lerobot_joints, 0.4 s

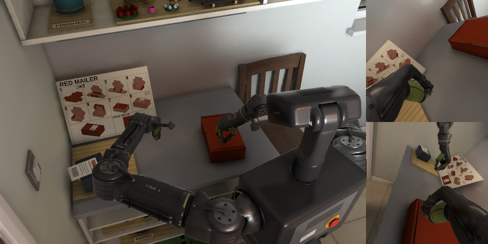R joints 77 48 -80 117 71 -54 16, 448 -72 907, 5 7 -100, 57 82 8, 0, tips 15 42 124, 24 50 125, 6 50 125, -10 41 61, -22 41 55. L joints 96 43 -105 86 88 -38 11, 606 164 908, 8 -5 -100, -82 57 -9, 0, tips 14 -40 124, 23 -47 125, 6 -49 125, -10 -41 60, -21 -40 55. Torso joints 364. Base. Camera -266 463 1794, 67 -33 -66, -47 -88 -3
{"right_j1.pos": 77.2, "right_j2.pos": 48.1, "right_j3.pos": -80.2, "right_j4.pos": 117.2, "right_j5.pos": 71.4, "right_j6.pos": -53.6, "right_j7.pos": 16.2, "right_grip.pos": 0, "right_thumb_x.pos": 14.9, "right_thumb_y.pos": 42.3, "right_thumb_z.pos": 123.5, "right_index_x.pos": 23.6, "right_index_y.pos": 50.4, "right_index_z.pos": 125.2, "right_middle_x.pos": 5.7, "right_middle_y.pos": 50.3, "right_middle_z.pos": 124.9, "right_ring_x.pos": -9.8, "right_ring_y.pos": 41.0, "right_ring_z.pos": 60.7, "right_little_x.pos": -21.7, "right_little_y.pos": 40.6, "right_little_z.pos": 54.9, "left_j1.pos": 96.4, "left_j2.pos": 43.1, "left_j3.pos": -105.0, "left_j4.pos": 85.7, "left_j5.pos": 87.9, "left_j6.pos": -37.9, "left_j7.pos": 10.8, "left_grip.pos": 0, "left_thumb_x.pos": 14.2, "left_thumb_y.pos": -39.6, "left_thumb_z.pos": 123.6, "left_index_x.pos": 23.1, "left_index_y.pos": -47.4, "left_index_z.pos": 124.7, "left_middle_x.pos": 5.9, "left_middle_y.pos": -49.0, "left_middle_z.pos": 124.5, "left_ring_x.pos": -9.6, "left_ring_y.pos": -41.3, "left_ring_z.pos": 60.5, "left_little_x.pos": -21.4, "left_little_y.pos": -40.3, "left_little_z.pos": 55.1, "t1.pos": 363.9, "forward.pos": 0.0, "left.pos": 0.0, "turn_left.pos": 0.0}

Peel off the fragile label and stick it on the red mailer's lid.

{"right_j1.pos": 77.2, "right_j2.pos": 48.1, "right_j3.pos": -80.2, "right_j4.pos": 117.1, "right_j5.pos": 71.4, "right_j6.pos": -53.5, "right_j7.pos": 16.2, "right_grip.pos": 0, "right_thumb_x.pos": 15.3, "right_thumb_y.pos": 44.4, "right_thumb_z.pos": 122.1, "right_index_x.pos": 22.9, "right_index_y.pos": 48.2, "right_index_z.pos": 124.3, "right_middle_x.pos": 5.7, "right_middle_y.pos": 50.0, "right_middle_z.pos": 124.4, "right_ring_x.pos": -9.8, "right_ring_y.pos": 41.0, "right_ring_z.pos": 60.8, "right_little_x.pos": -21.3, "right_little_y.pos": 40.6, "right_little_z.pos": 54.9, "left_j1.pos": 96.3, "left_j2.pos": 43.0, "left_j3.pos": -105.0, "left_j4.pos": 85.6, "left_j5.pos": 87.9, "left_j6.pos": -37.9, "left_j7.pos": 10.7, "left_grip.pos": 1, "left_thumb_x.pos": 14.4, "left_thumb_y.pos": -42.8, "left_thumb_z.pos": 122.6, "left_index_x.pos": 23.5, "left_index_y.pos": -48.6, "left_index_z.pos": 124.8, "left_middle_x.pos": 5.9, "left_middle_y.pos": -47.9, "left_middle_z.pos": 124.7, "left_ring_x.pos": -9.6, "left_ring_y.pos": -41.4, "left_ring_z.pos": 60.2, "left_little_x.pos": -21.1, "left_little_y.pos": -40.3, "left_little_z.pos": 55.1, "t1.pos": 363.9, "forward.pos": -4.1, "left.pos": -3.1, "turn_left.pos": 2.4}
